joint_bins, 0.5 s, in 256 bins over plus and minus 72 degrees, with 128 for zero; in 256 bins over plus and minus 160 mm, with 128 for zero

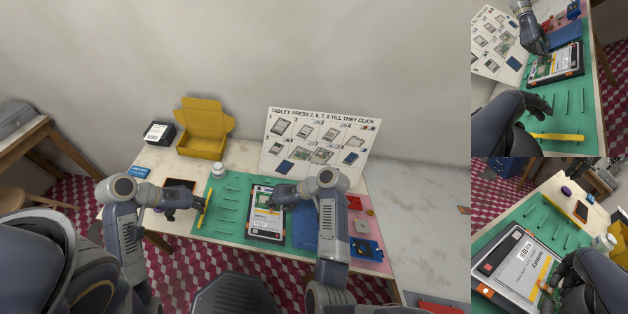R joints -9 14 11 90 36 -103 -84, 405 -95 48, 0 1 -100, -2 100 1, 8, tips 18 30 106, 18 64 108, 6 43 74, -10 40 66, -21 39 59. L joints -14 -7 43 125 46 -111 -69, 300 210 122, 0 -1 -100, -49 87 -1, 78, tips 15 0 124, 24 -93 125, 6 -93 125, -10 -40 66, -21 -39 60. Torso joints 643. Base. Camera 107 15 696, 62 11 -78, 18 -98 0

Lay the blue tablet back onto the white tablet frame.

149 130 136 131 127 108 108 21 128 128 128 128 128 128 128 128 128 128 128 128 128 128 128 128 128 128 128 128 128 128 208 128 128 128 128 128 128 128 128 128 128 128 128 128 128 128 128 128 128 128
